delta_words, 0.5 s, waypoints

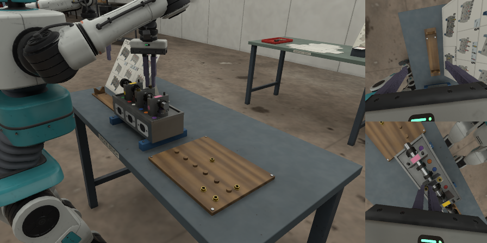R -122 323 1018, 0 100 0, -99 0 10, 12. L -409 289 1278, 0 100 0, 80 0 59, 128. Base. Camera 504, 0 43 90, 100 -1 0

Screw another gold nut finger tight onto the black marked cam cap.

R right 1 up 1 cw 66 close 12 L right 0 tipaway 0 B500500500
